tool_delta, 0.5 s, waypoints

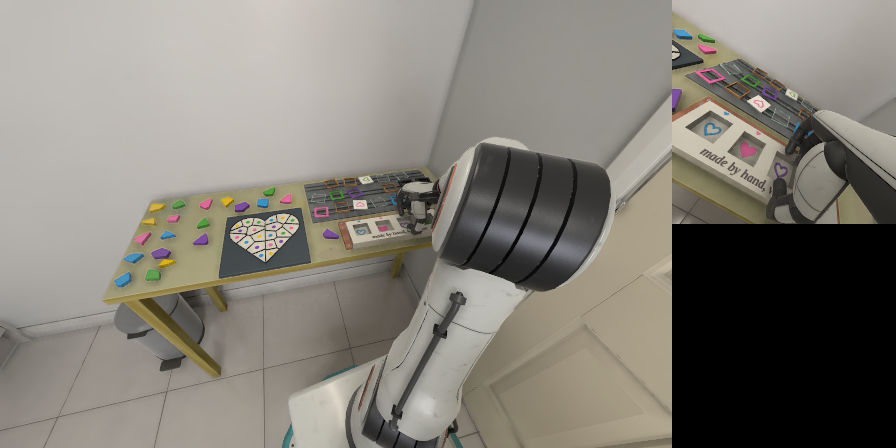R 232 576 604, -9 100 -2, -21 0 98, 28, tips 24 32 155, 24 101 156, 9 62 105, -14 57 93, -31 57 83. Base. Camera 603, 0 69 72, 100 0 0

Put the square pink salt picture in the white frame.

R510509488500501501501t500499500i500500500m500500500r500500500l501499501
